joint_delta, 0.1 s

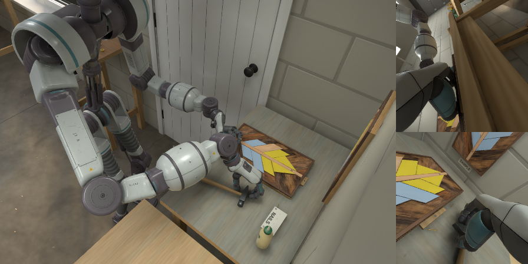R joints 60 33 -71 99 21 -77 61, 714 -75 881, 3 -11 -99, 100 2 3, 41, tips 21 27 153, 34 89 155, 9 88 154. L joints -2 16 -4 107 106 -31 -167, 612 161 896, 100 -5 -6, 4 98 -19, 0, tips 23 -50 132, 28 -64 135, 9 -55 81. Torso joints 557. Base. Camera 787 -750 1897, -27 63 -73, 90 43 3

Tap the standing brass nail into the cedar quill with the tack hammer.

R500500499499497502500497t500502500i500498500m500498500 L501499501498501499497500t501498499i501503498m500500500 B500500500
